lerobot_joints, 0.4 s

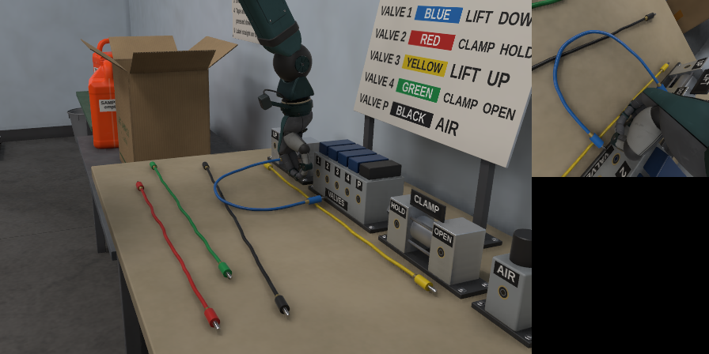R joints -8 90 59 23 -89, 628 50 41, 18 -58 -79, -2 80 -59, 0, tips 17 40 106, 19 51 108, 7 44 72. Torso joints 935. Base. Camera 187 -928 406, 32 89 -32, 94 -34 1
{"j1.pos": -8.4, "j2.pos": 89.9, "j3.pos": 59.2, "j4.pos": 23.1, "j5.pos": -88.6, "grip.pos": 0, "thumb_x.pos": 17.2, "thumb_y.pos": 39.6, "thumb_z.pos": 106.0, "index_x.pos": 19.2, "index_y.pos": 50.9, "index_z.pos": 107.5, "middle_x.pos": 6.7, "middle_y.pos": 43.6, "middle_z.pos": 72.3, "t1.pos": 935.1, "forward.pos": 0.0, "left.pos": 0.0, "turn_left.pos": 0.0}

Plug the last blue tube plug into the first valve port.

{"j1.pos": -8.3, "j2.pos": 91.6, "j3.pos": 54.2, "j4.pos": 26.4, "j5.pos": -88.8, "grip.pos": 1, "thumb_x.pos": 17.3, "thumb_y.pos": 41.7, "thumb_z.pos": 104.9, "index_x.pos": 19.4, "index_y.pos": 48.8, "index_z.pos": 106.2, "middle_x.pos": 6.7, "middle_y.pos": 43.6, "middle_z.pos": 69.4, "t1.pos": 935.1, "forward.pos": 0.1, "left.pos": 0.0, "turn_left.pos": 0.0}
